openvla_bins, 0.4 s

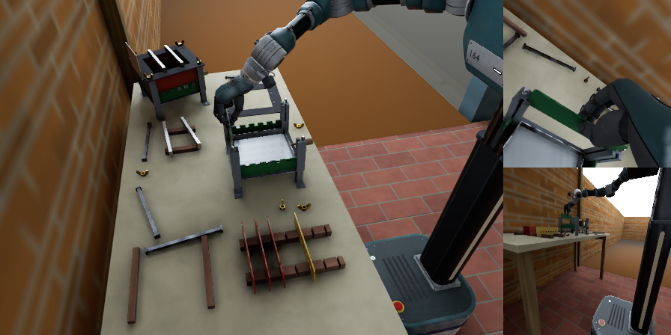R -64 -131 1028, -4 75 66, -98 8 -15, 0, tips 15 42 124, 23 53 125, 7 54 125, -10 43 56, -22 42 51. Base. Camera 1594, -4 -73 -68

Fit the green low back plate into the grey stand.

129 141 140 128 128 128 0 128 128 128 128 128 128 128 128 128 128 128 128 128 128 128 128 128 128
